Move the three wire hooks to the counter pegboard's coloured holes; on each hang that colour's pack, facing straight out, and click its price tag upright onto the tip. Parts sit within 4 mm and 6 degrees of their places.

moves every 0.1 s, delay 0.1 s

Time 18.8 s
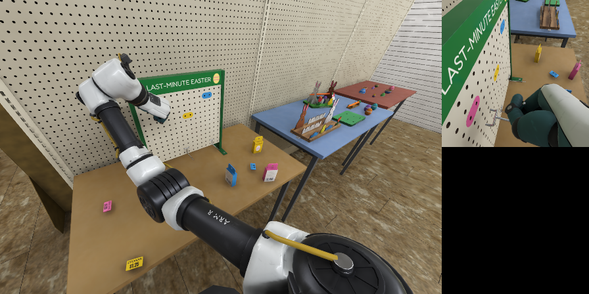C537 R441570395463583542590519540000t538578592i519532579m505540564r490538559l479538554e471576313 E459535

R497495502
hold
hold
hold
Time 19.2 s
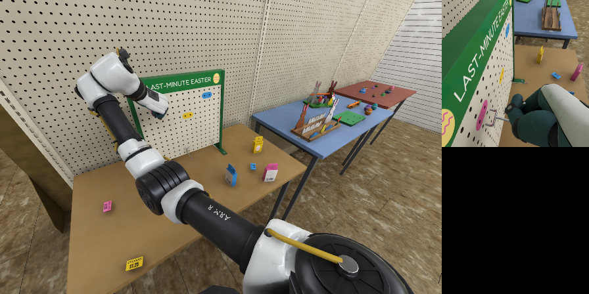C537 R440569396463583542589519540000t538578592i519532579m505540564r490538559l479538554e470574314 E459535

R499496501496500498500
R499493504493499496500
R499491505492499496500
R498494504493499497500
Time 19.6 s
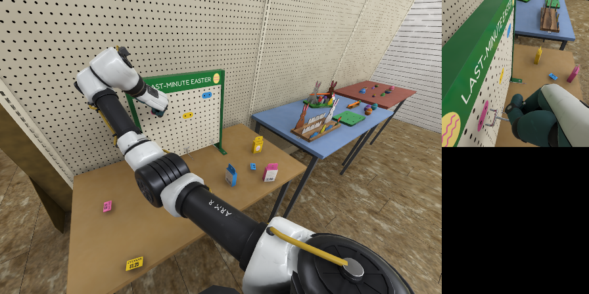C537 R440568398466587535590519540000t538578592i519532579m505540564r490538559l479538554e471567316 E459535

R497495503
R497497504499500499500
R497498504
R497498503
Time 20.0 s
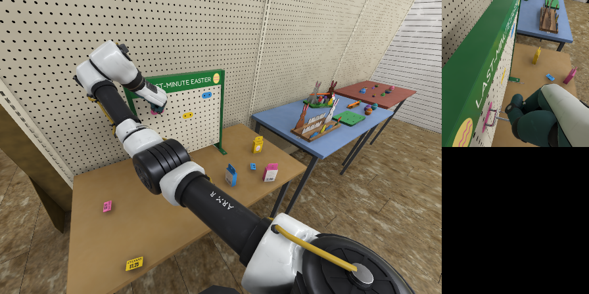C537 R439567400468589532590519539000t538578592i519532579m505540564r490538559l479538554e471560318 E459535

R497498502502500501500
R498499501504500502500
R500501499506500504500
R501502497508500506500
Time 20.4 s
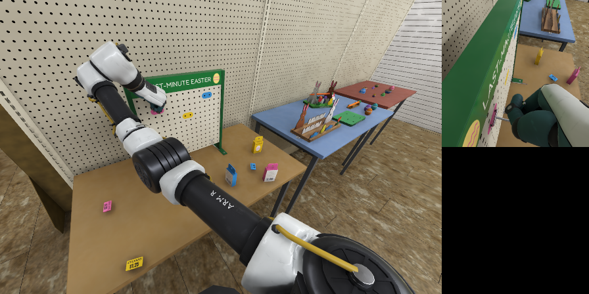C537 R438567401465587536590519540000t538578592i519532579m505540564r490538559l479538554e471563317 E459535

R501503496510500506500
R501503496510500506500
R501504495511500507500
R501504496511500507500
